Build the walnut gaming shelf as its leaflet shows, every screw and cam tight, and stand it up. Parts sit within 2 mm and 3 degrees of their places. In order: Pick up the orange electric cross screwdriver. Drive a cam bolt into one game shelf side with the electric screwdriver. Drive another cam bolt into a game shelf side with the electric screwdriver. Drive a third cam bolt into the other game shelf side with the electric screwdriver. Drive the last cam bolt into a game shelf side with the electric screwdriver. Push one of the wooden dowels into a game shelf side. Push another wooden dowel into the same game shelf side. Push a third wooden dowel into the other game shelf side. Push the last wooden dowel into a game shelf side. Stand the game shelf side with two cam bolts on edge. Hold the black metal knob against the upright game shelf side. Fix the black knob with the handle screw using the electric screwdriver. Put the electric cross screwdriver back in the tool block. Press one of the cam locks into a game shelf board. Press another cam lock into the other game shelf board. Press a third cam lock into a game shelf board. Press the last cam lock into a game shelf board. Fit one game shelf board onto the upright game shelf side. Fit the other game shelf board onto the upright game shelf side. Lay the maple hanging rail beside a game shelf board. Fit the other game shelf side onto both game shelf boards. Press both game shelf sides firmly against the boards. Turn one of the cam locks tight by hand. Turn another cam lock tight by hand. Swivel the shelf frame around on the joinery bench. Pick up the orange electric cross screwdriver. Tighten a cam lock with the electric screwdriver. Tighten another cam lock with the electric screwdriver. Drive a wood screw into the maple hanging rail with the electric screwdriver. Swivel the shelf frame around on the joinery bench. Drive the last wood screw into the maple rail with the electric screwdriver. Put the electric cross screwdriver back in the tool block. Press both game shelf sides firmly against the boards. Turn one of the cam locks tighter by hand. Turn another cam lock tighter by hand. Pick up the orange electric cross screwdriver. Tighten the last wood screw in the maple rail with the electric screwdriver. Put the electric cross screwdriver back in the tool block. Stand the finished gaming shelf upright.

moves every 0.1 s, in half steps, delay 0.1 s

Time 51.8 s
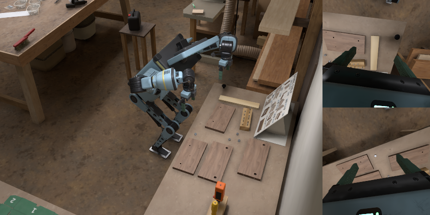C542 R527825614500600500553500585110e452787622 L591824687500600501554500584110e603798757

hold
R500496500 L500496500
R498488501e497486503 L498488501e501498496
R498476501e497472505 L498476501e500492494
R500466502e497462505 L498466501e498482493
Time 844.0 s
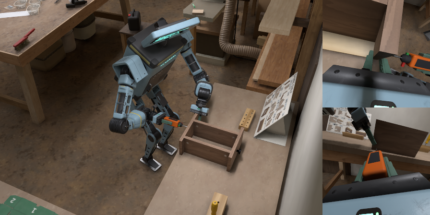C542 R502877631590499456459457419042e419844595 L537871614472579445410500545018e556855717

R524494485 L482498508e475514502
R525494483 L479498509e477514502
R527494482 L477498509e485510502
hold
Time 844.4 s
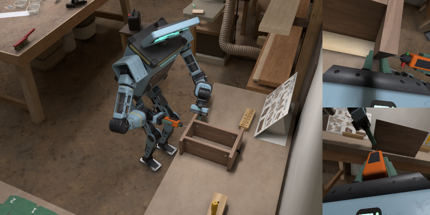C542 R502877631590499456460458419042e419843595 L537871614473579445410500544018e554856716

hold
hold
hold
hold
hold
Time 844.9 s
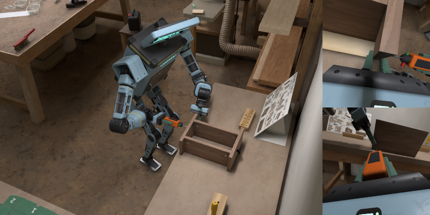C542 R503877630590499456460457419042e419843595 L537871614473579445410500544018e553856716

hold
hold
hold
R529494483
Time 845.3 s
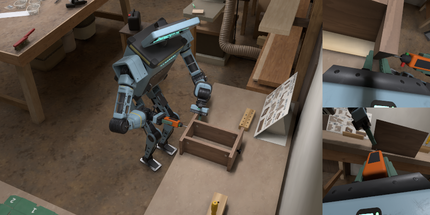C542 R503877630590499456460457419042e419843595 L537871614473579445410500544018e553856716

hold
R530494481
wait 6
R525494483 L478498507
R522494485 L482498506
R515494489 L488498505500502500500
R508494492 L493498502
R494494499 L498498501500500500500
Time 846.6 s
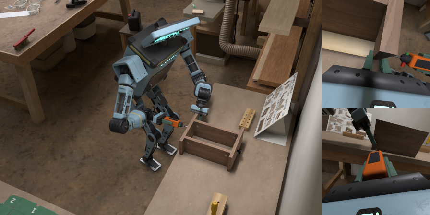C542 R503877630590500456460457419042e419843595 L537871614472579445410499544018e553856716

R480496505 L500500502500500500522
R461498517 L502500500
R449498524
R453498523
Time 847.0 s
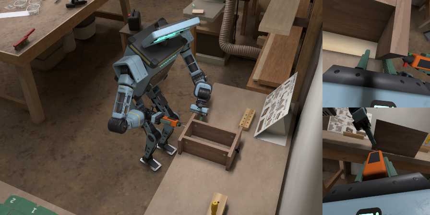C542 R499877632590500456460457419042e417843596 L536871615471579446411499545042e553856716

R462498519e490506508
R467500517
R471500516
L529498493499494498506
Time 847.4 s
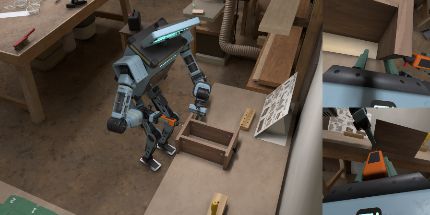C542 R496877633590500455460457419042e415843596 L534871615470579446411498546044e552857716

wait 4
R476500515
R478500513
R483500510
R486500507
R490500506
R493500502
